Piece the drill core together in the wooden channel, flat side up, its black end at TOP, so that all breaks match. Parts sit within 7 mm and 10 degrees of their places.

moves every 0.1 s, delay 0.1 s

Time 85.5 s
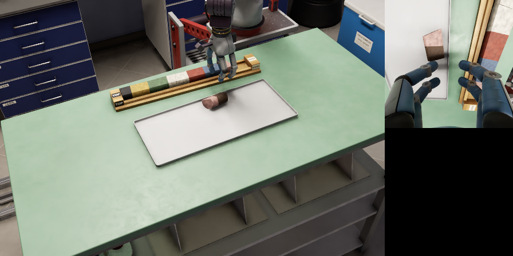C544 R516713541500600499454501589039t519472646i518527647m482527647r482473647e534591612

R526503545500505500500m500501500
R527504545500505499500
R525505541501504499500
R521505536501504500500
R517504528501503500500
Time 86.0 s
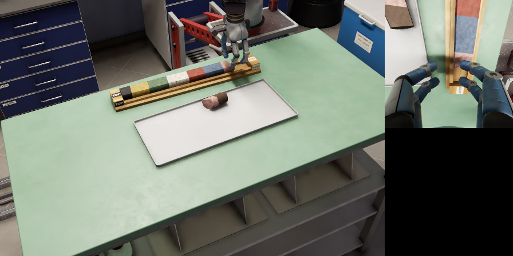C544 R528715564500600499462501592040t519472647i518528647m482528647r482472647e540585629

R511503519
R506502510500501500500
R502501504500501500500
R501500501
hold
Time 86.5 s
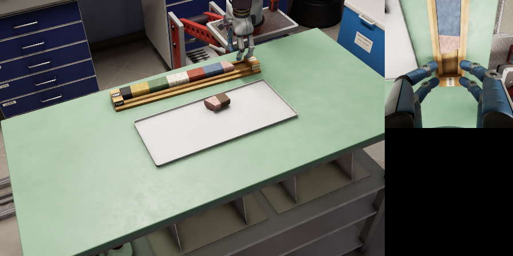C544 R533716573500600500465500594040t519472647i518528647m482528647r482472647e542584636

hold
R496499499t500498500i500502500m500502500r500498500
R491498497500501500500t500494500i500506500m500506500r500494500
R482497494500502500500t500491500i500509500m500509500r500491500
R474497492500503500500t500490500i500511500m500511500r500489500
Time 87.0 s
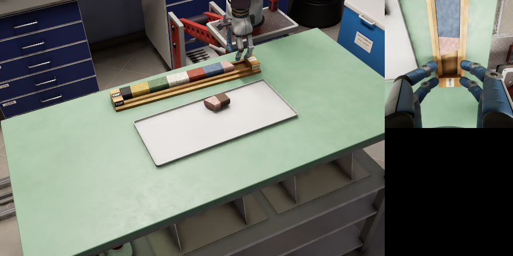C544 R531716572500600500465500594044t519470647i518530647m482530647r482470647e541584635

R465497490500504500500t500493500
R461499488500504500500
R463502488500504500500
R469506490500503500500
R478510493500502501500
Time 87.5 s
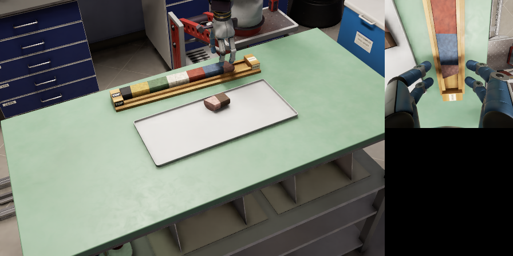C544 R515715567501600500471500596065t519460647i518540647m482540647r482460647e536586629

R486512496500502501500
R493508498
hold
hold
R501500500
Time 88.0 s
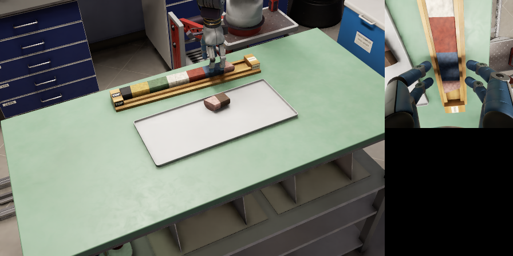C544 R508719564500600500474500597065t519460647i518540647m482540647r482460647e532588624

hold
hold
R500500495500499500500
R500499489500498500500
R500497478500496500500
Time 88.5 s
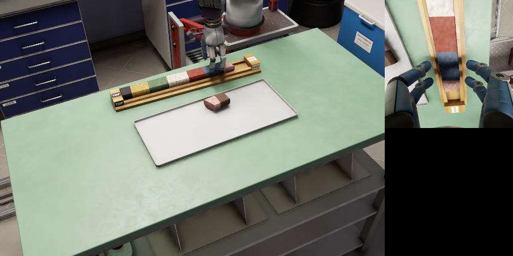C544 R509719564500600500474500596065t519460647i518541647m482540647r482460647e532588623

R500496468500494500500
R500496456500492500500
R501496449500491500500
R501497445500490500500
R501499446499490500500
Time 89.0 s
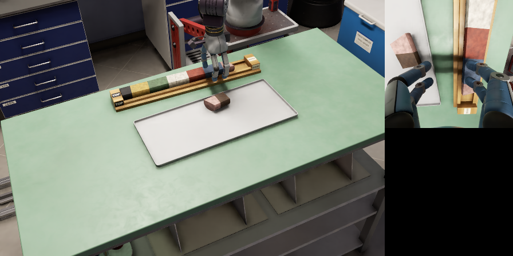C544 R509717546500600500463500593065t519460647i518541647m482541647r482460647e531592612

R500503452499491500500
R500506461499493500500
R500510473500495500500
R501511483500497500500
R501509492
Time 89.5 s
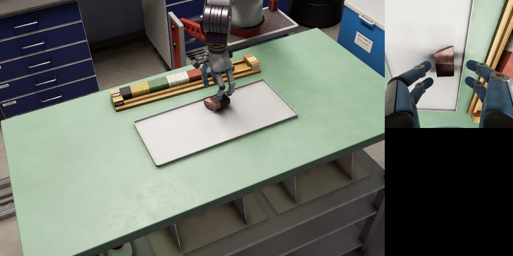C544 R511719524500600500450500587065t519460647i518541647m482541647r482460647e529600597

hold
R499500500499500500500
hold
R500501500t500501500i500498500m500498500r500501500
R501506499t500504500i500495500m500495500r500505500
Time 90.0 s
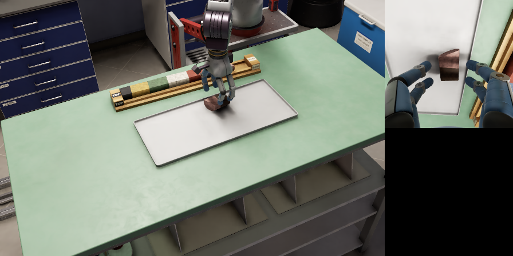C544 R511721522500600500449500586065t519460647i518541647m482541647r482460647e529602595

R501511499t500501500i500499500m500499500r500501500
R501515499t500504500i500497500m500497500r500504500
R500516500t500505500i500495500m500495500r500505500
R500514500
R500509500t500505500i500495500m500495500r500505500
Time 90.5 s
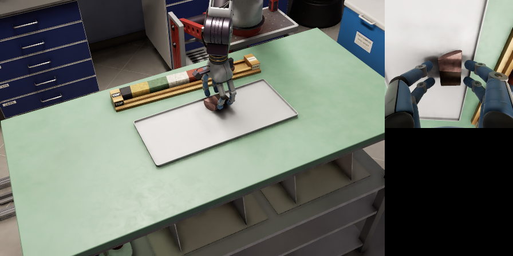C544 R511727521500600500449500586056t519464647i518536647m482536647r482464647e529604592

R500504499t500505500i500495500m500495500r500505500
Rt500505500i500495500m500499500r500505500
Rt500510497i500485496m500485496r500515496
R500500500t500519493i500471490m500471490r500527490
R500499500t500517494i500473491r500525491
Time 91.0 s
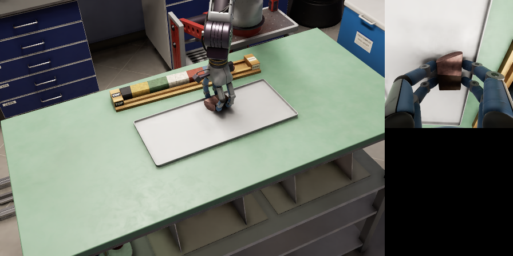C544 R511729521500600500449500586044t519471647i518531647m482531647r482471646e528605591

R500495500t500516495i500475492m500475492r500523493
R500489500t500515495r500522493
R500481500i500476493m500476493
R501475502t500514496i500477493m500477493
R503471507
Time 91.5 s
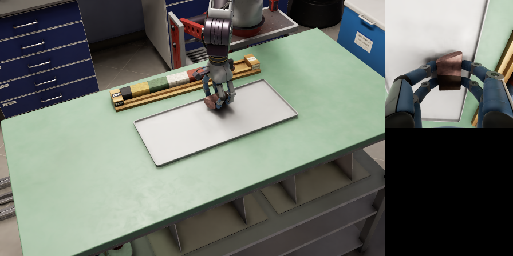C544 R511726521500600500449500586042t519472646i518530646m482530646r482472646e529604592

R507472514500501500500
R512477525500502500500
R516484535500503500500
R520491543501504500500
R523497547501505499500
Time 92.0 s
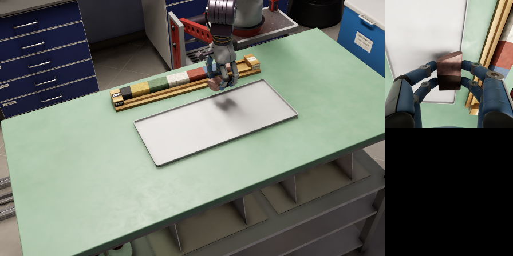C544 R515714531500600499451500587042t519472646i518530646m482530646r482472646e533595605

R524501549500505499500r500521494
R523502550500505500500
R523503549501505500500
R523504548501505500500
R521504543501504500500
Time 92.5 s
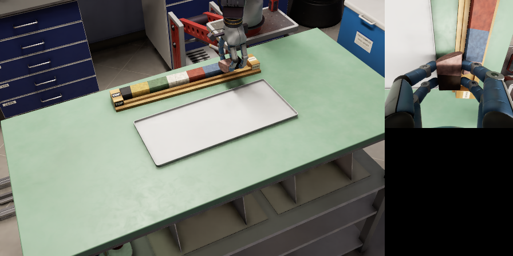C544 R526714556500600500459500591042t519472646i518529646m482530646r482472646e539587624

R517504536500503500500
R512503524500502500500
R507502515500502499500
R503500507
hold
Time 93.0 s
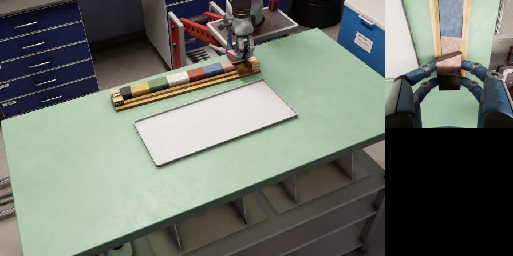C544 R533716572500600499464501593042t519472646i518529646m482530646r482472646e542584636

R500499500501500500500
hold
R500500500
hold
R500503500
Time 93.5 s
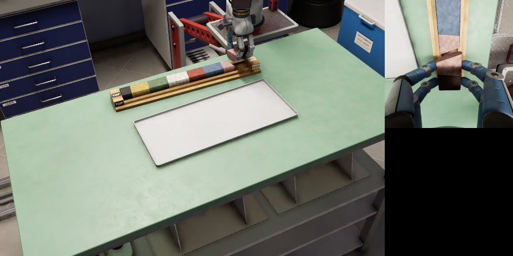C544 R533716573500600500465500594042t519472646i518529646m482530646r482472646e542584636

R499506500
R499510501
R500511501
R500512500
R500513500
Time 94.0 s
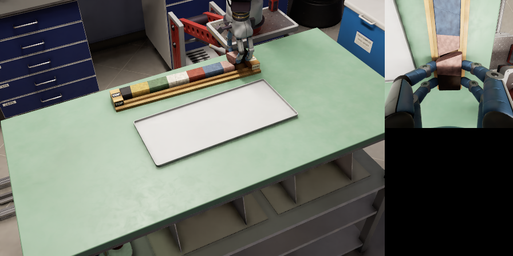C544 R533720573500600500465500594042t519472646i518529646m482530646r482472646e541585632

R499514500
R499513500
R499509500m500478494
R500506500t500511497i500483496m500483496r500516496
R500504500t500504499i500494499m500494499r500505499
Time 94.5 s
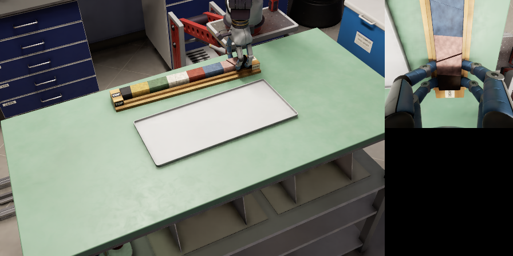C544 R533727573500600500465500594042t519472646i518529646m482530646r482472646e540586626

R500502500t500499500i500501500m500501500r500499500
hold
Rt500499500
Ri500501500m500501500r500499500
Rt500497500i500502500m500503500r500497500
Rt500493500i500507500m500507500r500492500
R500496500t500490500i500509500m500509500r500490500
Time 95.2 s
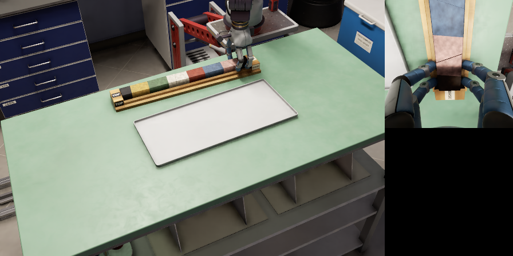C544 R533728573500600500465500594048t519469646i518532646m482533646r482469646e540586625

R500491500t500499500i500501500m500501500r500498500
R500482500t500499500i500501500m500501500r500498500
R500474500t500497500i500503500m500503500r500496500
R500464500t500492500i500508500m500508500r500492500
R500459499t500490500i500510500m500510500r500490500
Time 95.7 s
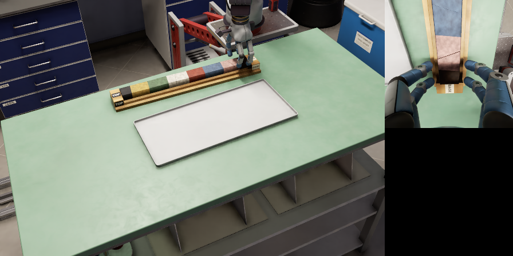C544 R532721573500600500465500594060t519462646i518538646m482538646r482461646e541585631

R500458500
R500460500
R500467500
R500475500
R500486500
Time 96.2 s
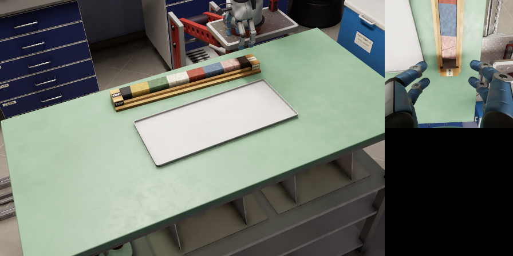C544 R532701573500600500465500594080t519452646i518548646m482548646r482452646e544582648

hold
hold
hold
hold
hold
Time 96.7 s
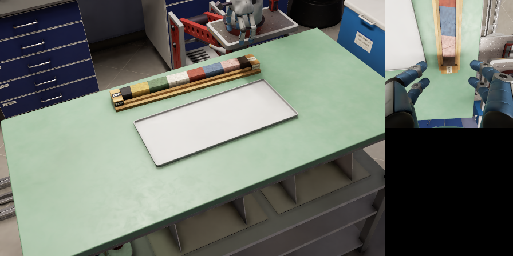C544 R532698573500600500465500594080t519452646i518548646m482548646r482452646e544582650

hold
hold
hold
hold
hold
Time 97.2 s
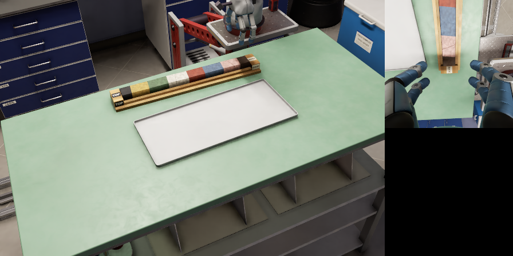C544 R532698573500600500465500594080t519452646i518548646m482548646r482452646e544582650

done
